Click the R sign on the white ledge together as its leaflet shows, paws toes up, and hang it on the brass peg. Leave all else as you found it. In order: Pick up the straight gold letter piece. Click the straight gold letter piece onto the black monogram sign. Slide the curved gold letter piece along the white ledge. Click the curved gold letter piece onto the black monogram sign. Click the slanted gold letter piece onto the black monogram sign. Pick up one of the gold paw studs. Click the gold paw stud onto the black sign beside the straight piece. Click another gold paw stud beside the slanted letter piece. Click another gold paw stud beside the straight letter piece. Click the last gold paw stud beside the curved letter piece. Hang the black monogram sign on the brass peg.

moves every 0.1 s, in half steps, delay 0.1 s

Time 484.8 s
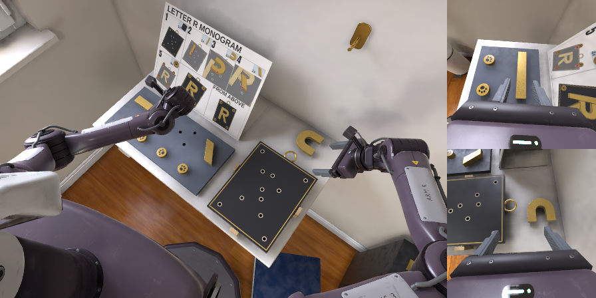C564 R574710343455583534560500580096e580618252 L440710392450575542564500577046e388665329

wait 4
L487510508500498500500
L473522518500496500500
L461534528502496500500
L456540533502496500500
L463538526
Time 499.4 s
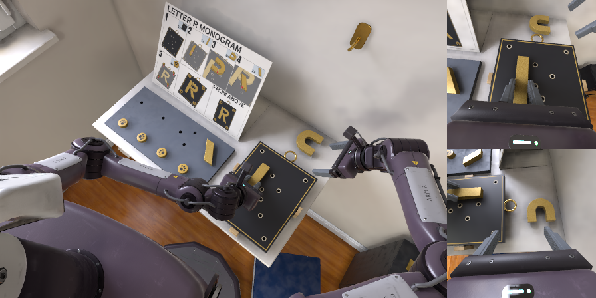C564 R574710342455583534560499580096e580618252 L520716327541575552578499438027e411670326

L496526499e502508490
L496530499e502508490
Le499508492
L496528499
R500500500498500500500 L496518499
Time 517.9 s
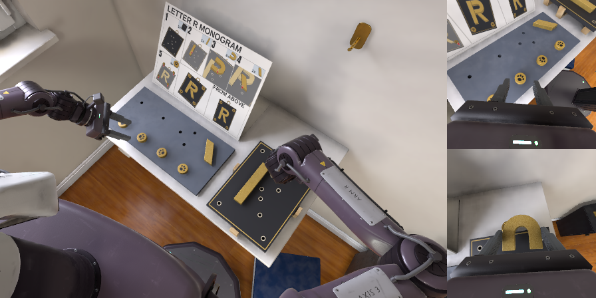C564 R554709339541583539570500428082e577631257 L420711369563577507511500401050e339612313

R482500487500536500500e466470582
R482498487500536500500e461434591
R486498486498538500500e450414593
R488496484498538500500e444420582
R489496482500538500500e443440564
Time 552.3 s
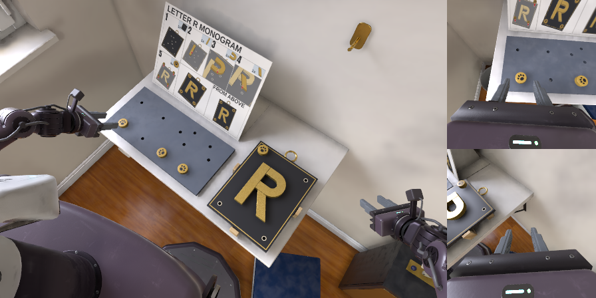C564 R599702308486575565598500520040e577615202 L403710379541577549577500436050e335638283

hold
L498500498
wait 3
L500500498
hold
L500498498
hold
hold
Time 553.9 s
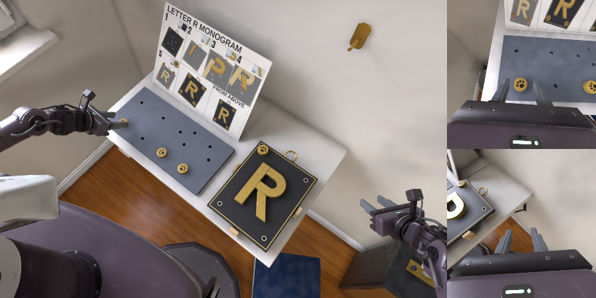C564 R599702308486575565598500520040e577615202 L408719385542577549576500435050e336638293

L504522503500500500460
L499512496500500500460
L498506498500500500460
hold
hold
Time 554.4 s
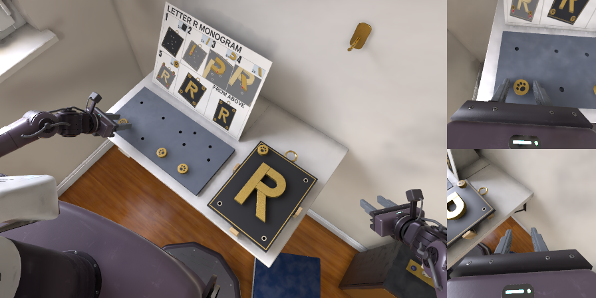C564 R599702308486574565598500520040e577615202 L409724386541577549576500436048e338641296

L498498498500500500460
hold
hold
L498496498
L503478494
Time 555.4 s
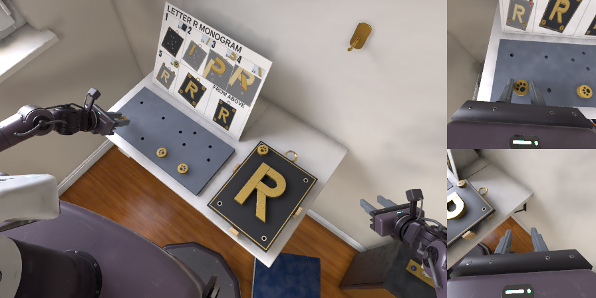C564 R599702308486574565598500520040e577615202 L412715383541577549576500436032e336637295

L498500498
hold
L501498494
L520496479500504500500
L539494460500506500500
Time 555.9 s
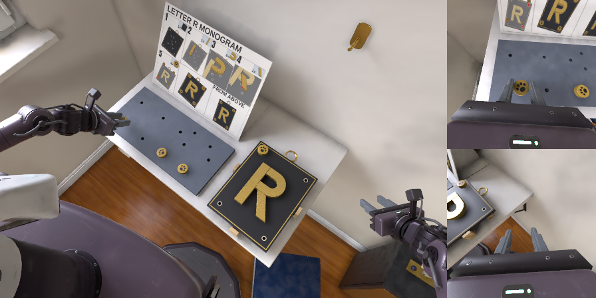C564 R599702308486575565598500520040e577615202 L413714382541577549576500435032e336637295

L560492443500510500500
L574492429500512498500
L579490424500514498500e506516499
L580490422500514500500e510524502
L580490422500514500500e513532504
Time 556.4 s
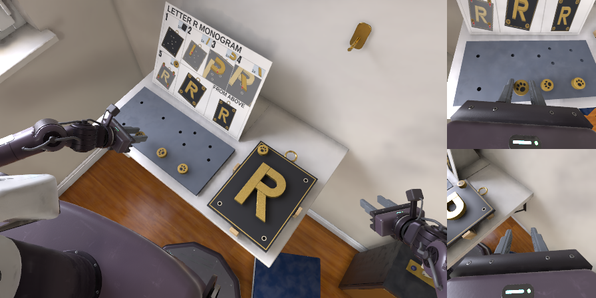C564 R599702308486575565598500520040e577615202 L432712365547577544569500428032e337638294

L580490422500514498500e520542501
L580490422500514498500e525552496
L580490422500514500500e532564491
L580490422500514500500e540570488
L579492424500514500500e545568487
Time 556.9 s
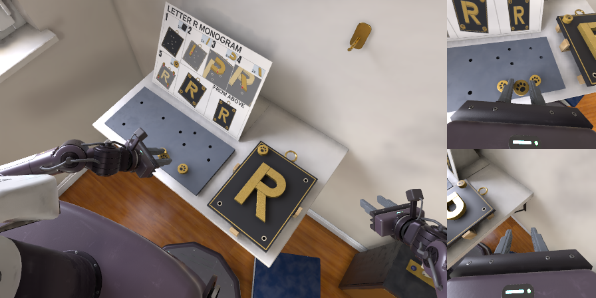C564 R599702308486575565598500520040e577615202 L455710344552577538559500419032e342651294

L579492424500514498500e549566484
L580492422500514498500e553562484
L578496422500514500500e555556489
L577498424500514500500e557550499
L580498422498514498500e560542518
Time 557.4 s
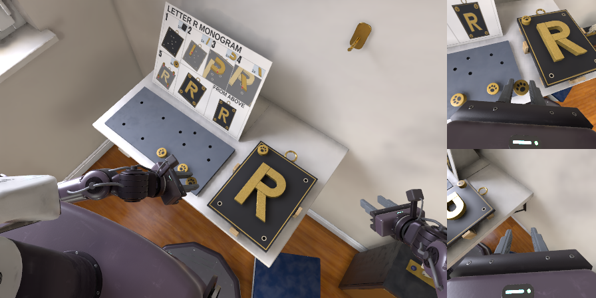C564 R600702308486574565598500520040e577615202 L477708322556577531548501412032e356668290

L580498420498514498500e566532555
L578500422500514498500e577520586
L578502422500514500500e591514590
L578500418500514500500e603512574
L578498418500514500500e605518542
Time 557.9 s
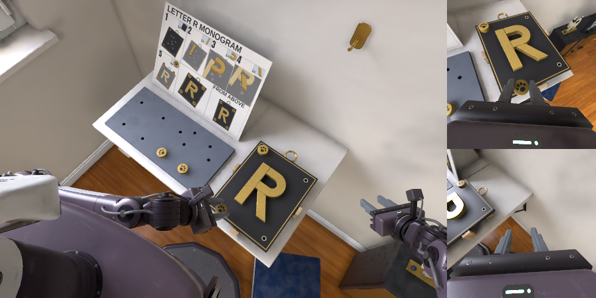C564 R600702308486575565598500520040e577615202 L500709302560576524536500407032e376676306

L574500421498514500500e596522508
L567500428498514500500e583522487
L550506445500510500500e560516481
L530510466500506498500e537510484
L513508484e514506490
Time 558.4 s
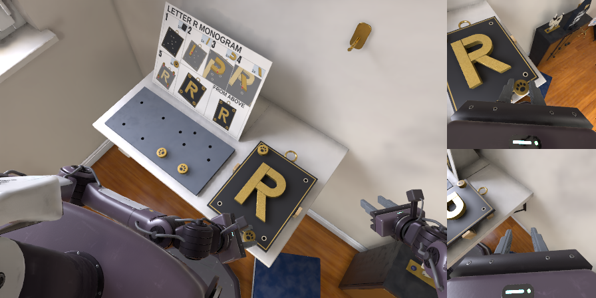C564 R600702308486574565598500520040e577614202 L518710284562577517526501403032e401680311

L503502494e505504495
Le501502496
hold
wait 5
L496498499
hold
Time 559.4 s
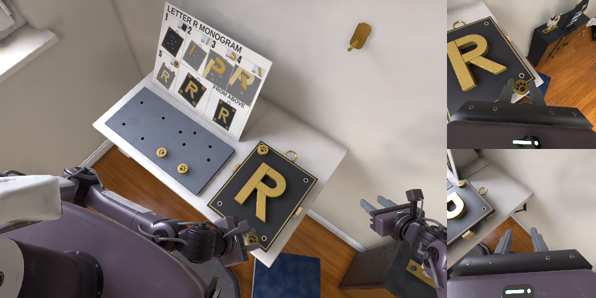C564 R600702308486574565598500520040e577614202 L519711283563576516525500403032e403681310

L496498499
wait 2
L510500502
L522500504
L531502507
L533504507498500500500
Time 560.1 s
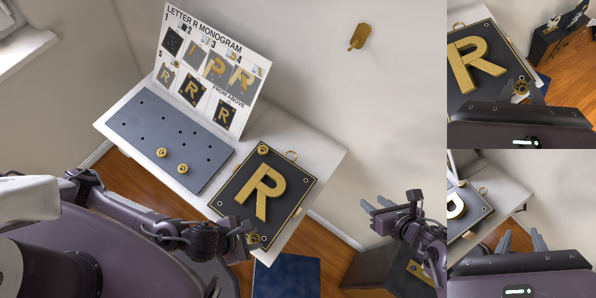C564 R599702308486575565598500520040e577614202 L521711284563576517525500403032e404681309

L528506505
L516506503
L506506501
L500506500
L498508500
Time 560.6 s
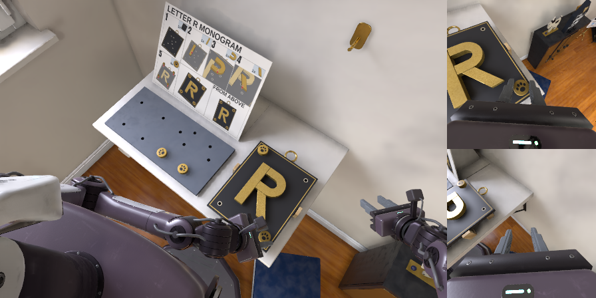C564 R600702308486575565598500520040e577614202 L528713285562576516525499403032e408683305

L498508500
L496508499
L496508499
hold
hold
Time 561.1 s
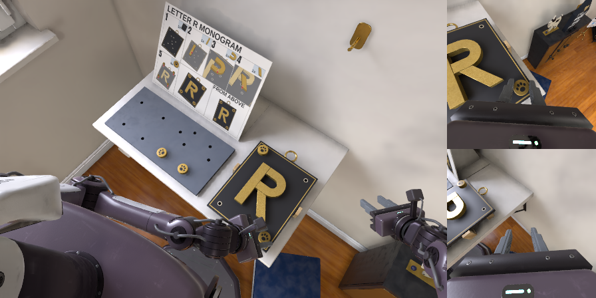C564 R600702308486574565598500520040e577614202 L528715285563576516525499403032e408683305

hold
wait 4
L498506500
L498512500
L496514499
L496518497
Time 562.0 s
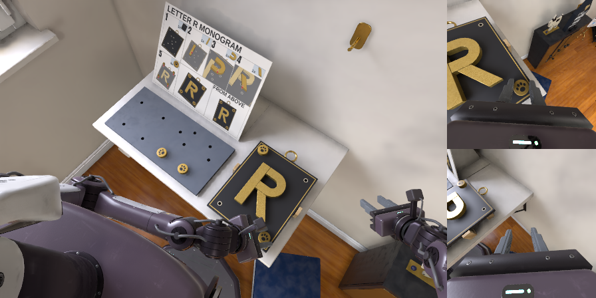C564 R599702308486574565598500520040e577614202 L528716285563576516525499403032e408683305

L496522499
L496526499
hold
L496524499
L496516499
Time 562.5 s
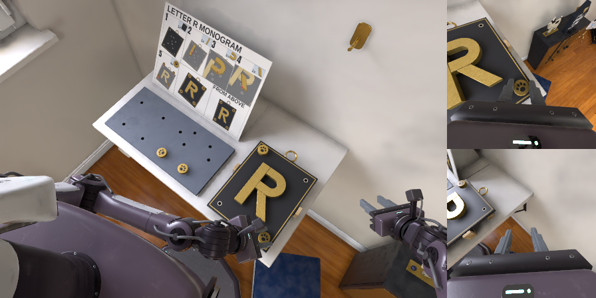C564 R599702308486574565598500520040e577614202 L528717285564575516525499403032e408682306

L496506499
L496498499
L496492499
L496490499
hold
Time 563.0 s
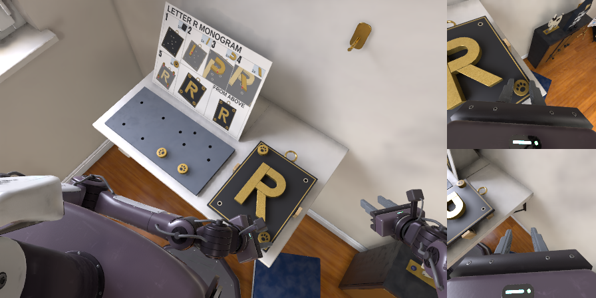C564 R600703308486574565598500520040e577615202 L528717285562577516525499403032e408683305

L498492498502500500500
hold
hold
hold
hold
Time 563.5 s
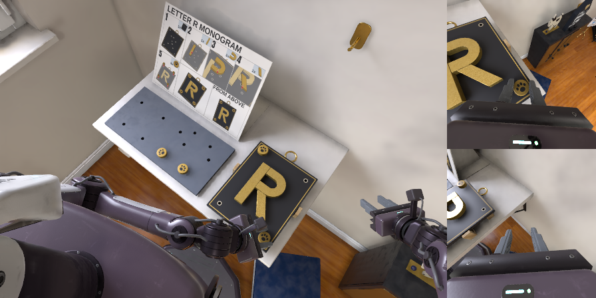C564 R600702308486574565598500520040e577614202 L528716285562577515525499403032e408683305

L496502499
L496506499502500498514
L498504500
L498500500
hold
L496496499
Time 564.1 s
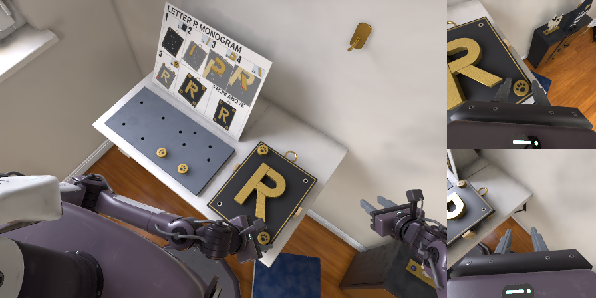C564 R599702308486574565598500520040e577614202 L528716285563576516525500403046e408682306

L492474499
L484454501
L458456521500498502500e463506490
L432470544500496502504e433502491
L418486557500496500500
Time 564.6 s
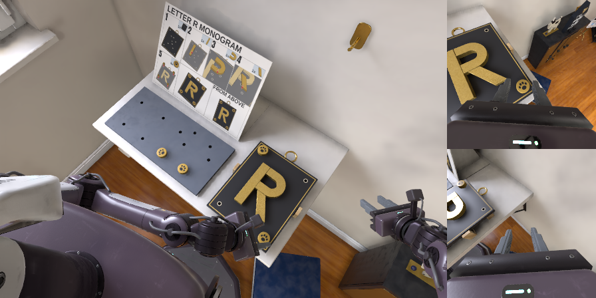C564 R600702308486574565598500520040e577614202 L524709287562577516526500403046e405683306

L414498565500494500500
L412504565500494502500
L414504565500494500500
L414506565500494500500e417482448
L412504565500492500500e429480450
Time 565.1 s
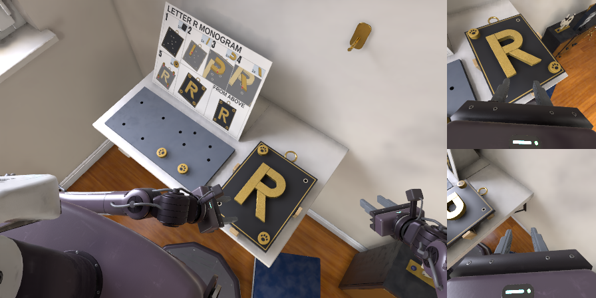C564 R599702308486574565598500520040e577614202 L501708305561577519531499405050e378680299

L412504565500492502500e437474465
L412504567500494502500e441466486
L412504567500494502500e439456504
L412504567500494500500e437446512
L416504565500494500500
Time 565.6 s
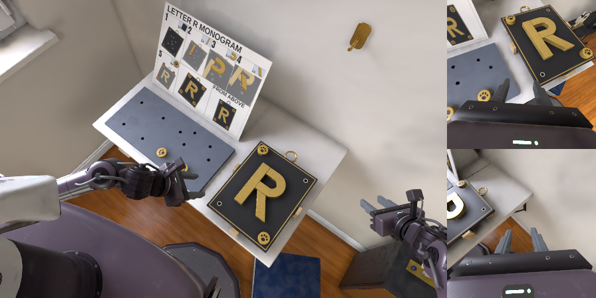C564 R599702308486574565598500520040e577615202 L477709323559578522536499407050e359670292

L419504560500494502500
L435502548
L456502531502496500500
L477502516
L491500507
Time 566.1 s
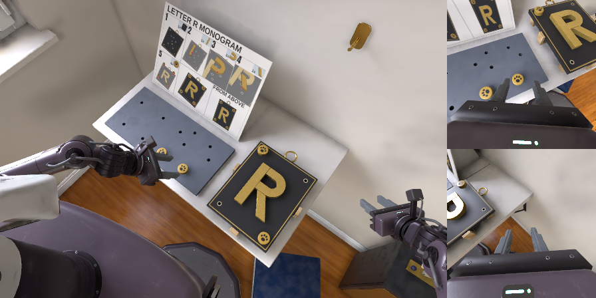C564 R599702308486574565598500520040e577615202 L459710337557578525540499409050e345655295

L496498501500500500500
hold
L498500498
hold
hold
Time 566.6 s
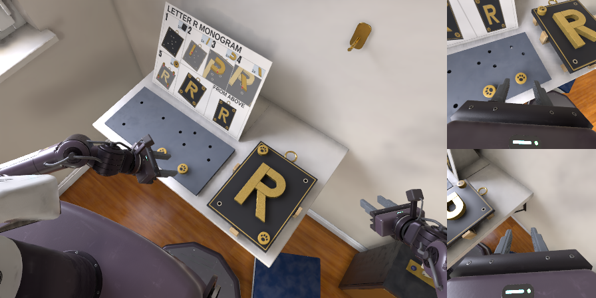C564 R600702308486575565598500520040e577615202 L458710338557578525541500409050e345654295

hold
L513518506
L528536513
L534546516
L530548515
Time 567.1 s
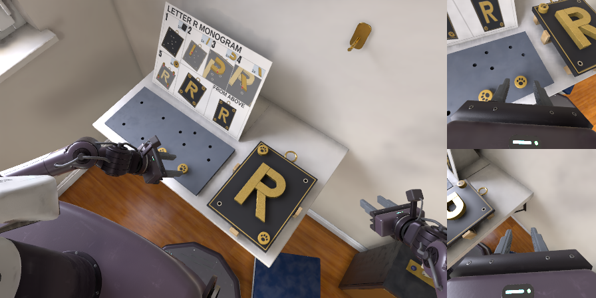C564 R599702308486575565598500520040e577615202 L462716340557578525541500409050e348659295

L517536509
L502524502502502500460e511514492
L496512499502502500460
L496504497500500500460
hold
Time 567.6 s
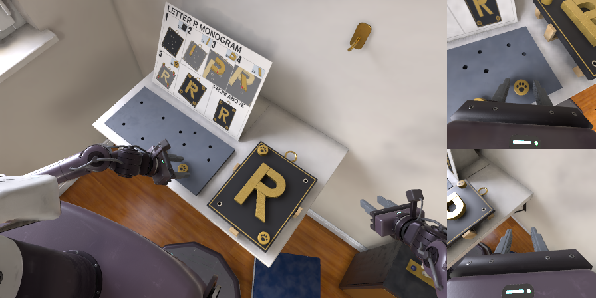C564 R599702308486574565598500520040e577615202 L465723342557578525540500408050e354665294

L498500500
L498500500500500500460
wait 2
L498496500
L498484498
L501468496
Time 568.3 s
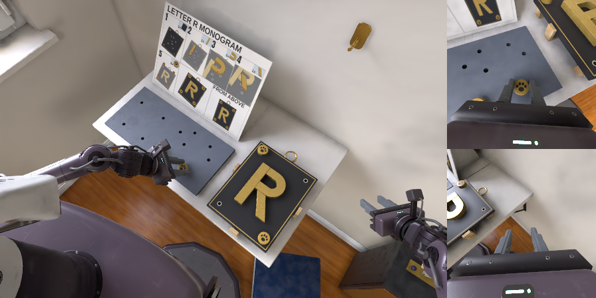C564 R599702308486574565598500520040e577615202 L465723342557578525540500408032e354666294

L504454488
L509448481
L509456479
L507468485
L503482492
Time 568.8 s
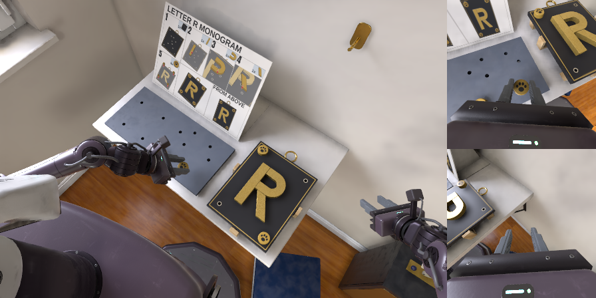C564 R600702308486574565598500520040e577615202 L467712338557578525540500408032e354665297

hold
hold
hold
hold
L509498479500492498500
L523498461500486498500
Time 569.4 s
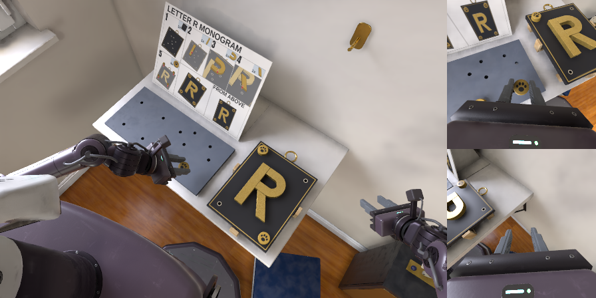C564 R599702308486575565598500520040e577615202 L468710337557578526541500409032e354665297

L528496454500484500500
L528494454500482500500
L530494452500482498500
L525496458500484498500e512500528
L518496464502486498500e517494558
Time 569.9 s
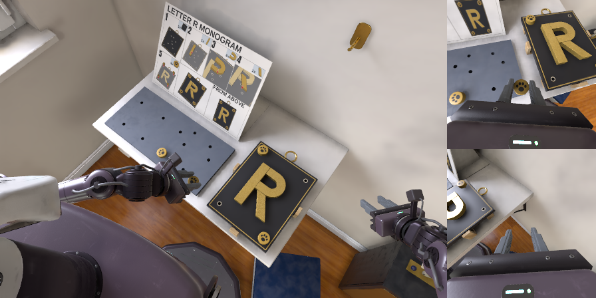C564 R600702307486574565598500520040e577615202 L477709324553578534555499416032e358670292

L515496470500488498500e529498568
L515498472500488500500e547504575
L517498470500488500500e572508583
L515498468500488500500
L511500471500490500500
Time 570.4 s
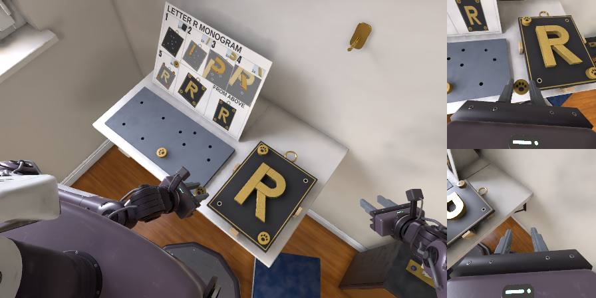C564 R599702308486575565598500520040e577615202 L482708316549577540564499423032e369670310

L510500473498490500500
L510500475498490500500e638458596
L512498476498492502500e648428597
L511498480500492502500e633414577
L508498479500492502500
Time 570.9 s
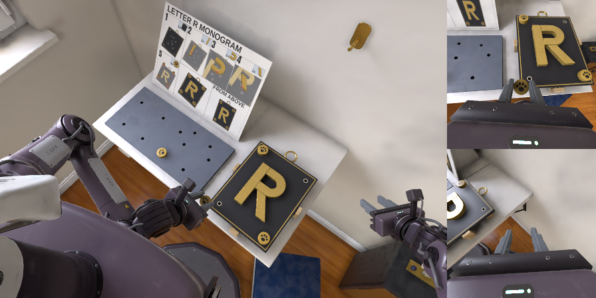C564 R600702308486575565598500520040e577615202 L486708310546578543569499428032e402660336

L508500477500492500500
L508506473500490500500e559478502
L508508475500490500500e534498493
L505506483
hold
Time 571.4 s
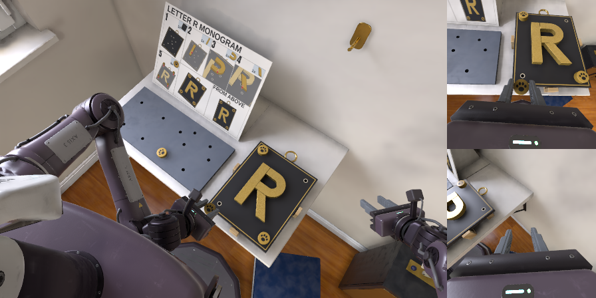C564 R600702308486575565598500520040e577614202 L489710305542577548575500434032e424647342

hold
hold
hold
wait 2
L505500505498500500500e465530492
L514500514e440552484
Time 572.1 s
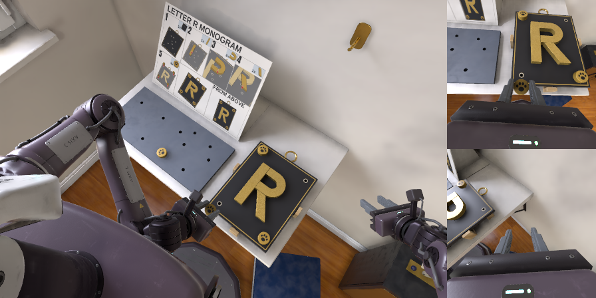C564 R600702308486574565598500520040e577614202 L489710305542577547575500434032e424647342

L518502523500502500500e428564472
L522504528e425568461
L516508523e439556462
L508508513
L503508507
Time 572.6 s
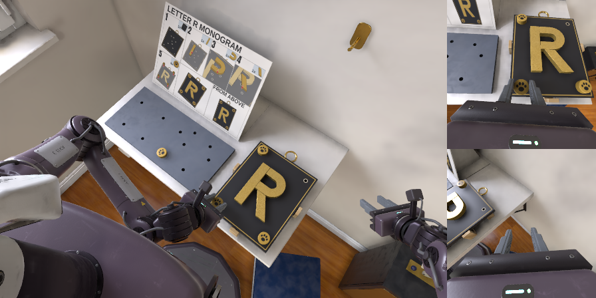C564 R599702308486575565598500520040e577615202 L494712311542578546574500433032e407662335

L500508502500500500500
L496508497
L496506497
L498508498
L498508498
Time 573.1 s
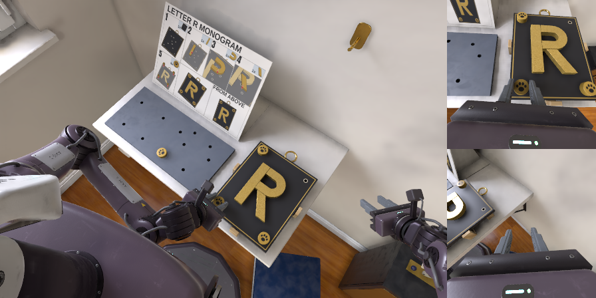C564 R600702308486574565598500520040e577615202 L495714312542578546574500433032e404666332

hold
hold
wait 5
L498504498
L496510497
L496514499
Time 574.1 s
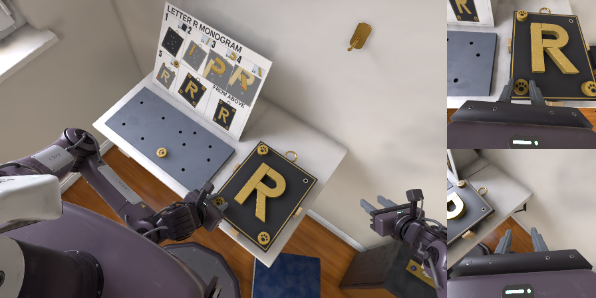C564 R600702308486574565598500520040e577615202 L495716311542578546574500433032e403667330

L496518499
L496522499
L496524497
L496524497
hold
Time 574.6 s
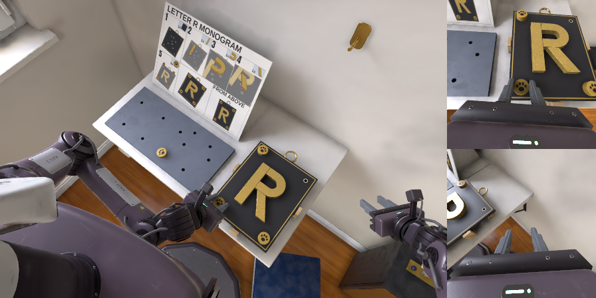C564 R599702307486574565598500520040e577615202 L495717312543577547574499433033e402668329

L494508497
L494500497
L494492497
L496486497
L496486497
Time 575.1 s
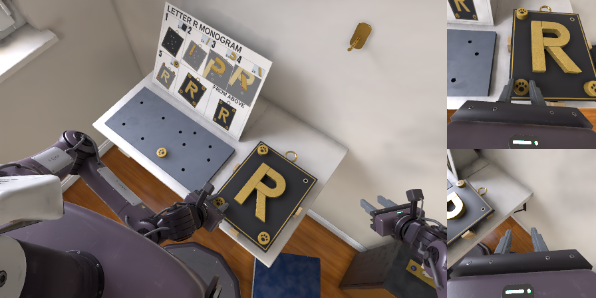C564 R600703308486575565598500520040e577615202 L495717312542578546574500433032e402668329

hold
hold
hold
hold
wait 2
L498504498e494500499
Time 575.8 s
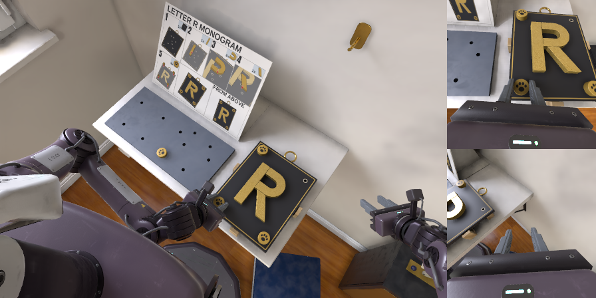C564 R600702308486574565598500520040e577615202 L495716311542578546574500433032e403667330

L496510497500500498514
L496506499
hold
hold
hold
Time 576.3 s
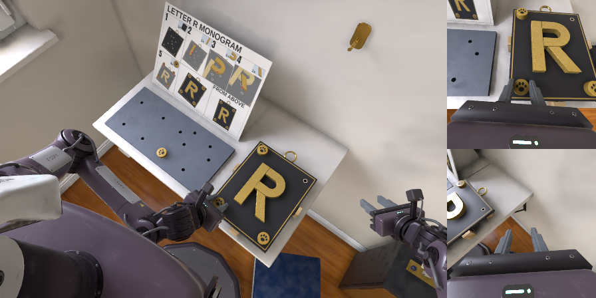C564 R600702308486575565598500520040e577615202 L495717312542578546574499433035e401667330

L496500497
L496496497
L495476495
L488454498500498500500
L463454518500488500500
